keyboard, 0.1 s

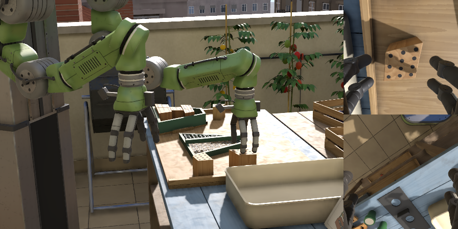R -99 384 1109, 0 100 0, 42 0 91, 126, tips 18 -74 147, 18 74 147, -18 74 147, -18 -74 147. L 209 514 1476, -1 100 0, -15 0 99, 79, tips 18 47 147, 18 -48 147, -18 -48 146, -18 48 146. Base. Camera 613, -1 27 96, 100 3 0

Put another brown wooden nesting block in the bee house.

L> f7 x7 index 0 2 0 middle 0 2 0 ring 0 -2 0
